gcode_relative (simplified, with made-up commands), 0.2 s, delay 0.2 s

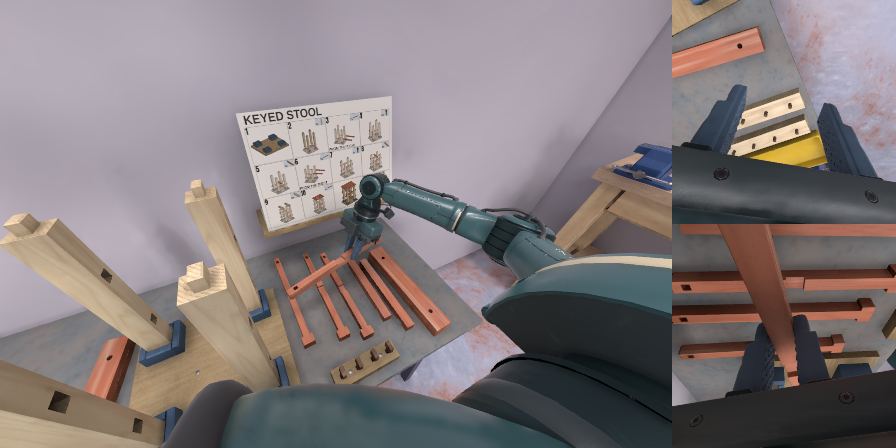R 486 -261 144, -8 32 -95, -97 -25 0, 18. L 202 429 349, 0 -1 -100, -81 59 0, 61. Base. Head -25 41. Camera 106 -36 631, 69 -32 -65, -42 -91 0

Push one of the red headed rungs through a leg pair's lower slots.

T1 G91 G1 X3.4 Y13.0 Z-0.4 A0.3 B0.3 C-3.2 S0.0
